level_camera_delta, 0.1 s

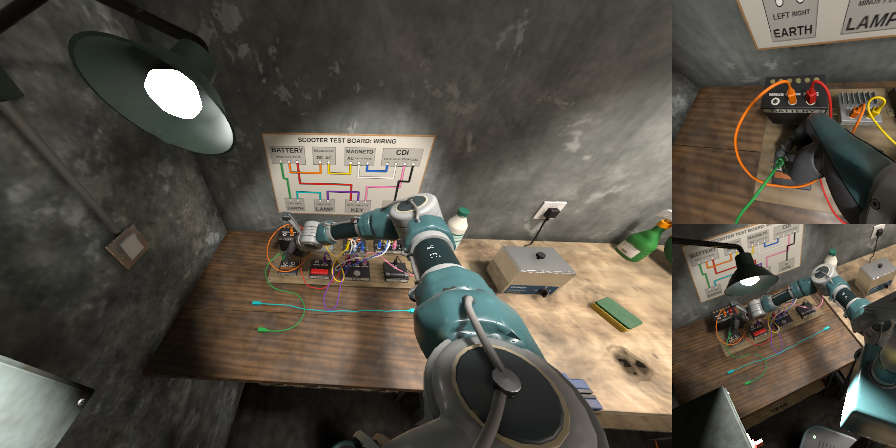R -192 646 552, -68 71 -17, 19 39 90, 0, tips 1 38 123, 17 50 125, 7 45 63, -10 43 56, -22 41 51. Base. Camera 718, 0 66 75, 100 0 0

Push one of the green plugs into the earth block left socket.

R499500501490514496500t515519495i502483493m500500501r500499500l500500500 B500500500
